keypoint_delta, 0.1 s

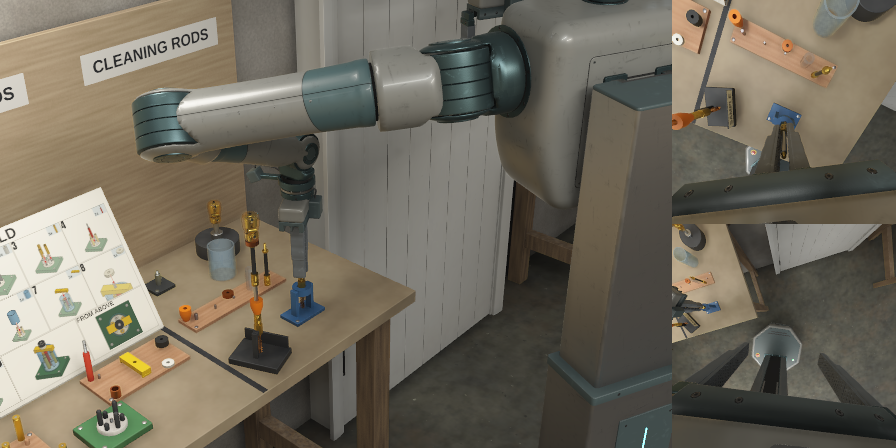R 299 576 1614, 0 100 0, 92 0 40, 128. L -85 924 1488, 0 100 0, 16 0 99, 12. Base. Camera 1032, -1 48 87, 100 2 0

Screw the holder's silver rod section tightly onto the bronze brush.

R500500500 L500501501510500481491500517 B500500500
